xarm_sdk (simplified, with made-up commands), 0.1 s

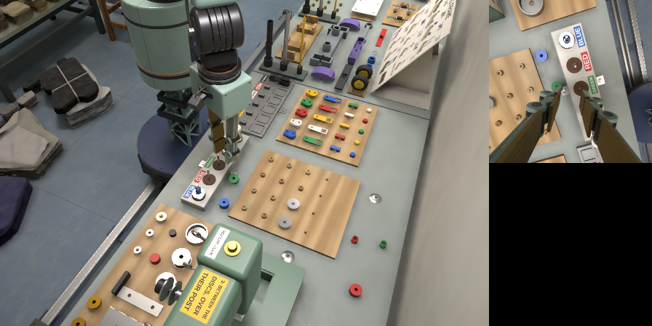R 499 -500 888, 0 1 -100, -91 42 1, 37. Base. Camera 817 -1062 1590, -27 59 -76, 91 42 0
arm.set_servo_cartesian([498.8, -500.4, 887.8, 179.6, 0.3, -115.1])
arm.set_gripper_position(177)
base.move(0.0, 0.0, 0.0)

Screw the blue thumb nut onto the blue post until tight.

arm.set_servo_cartesian([506.0, -515.6, 884.7, 180.0, -0.1, -97.1])
